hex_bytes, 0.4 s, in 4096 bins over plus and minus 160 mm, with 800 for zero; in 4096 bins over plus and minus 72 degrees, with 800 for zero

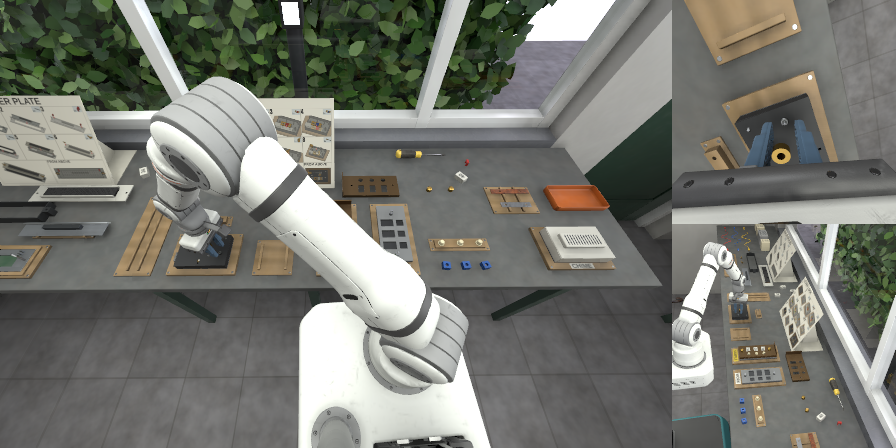R -350 675 351, 0 100 0, -25 0 -97, 25. Base. Camera 742, 0 84 54, 100 0 0

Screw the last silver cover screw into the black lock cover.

6E56C17277FF7FC453C53800800800
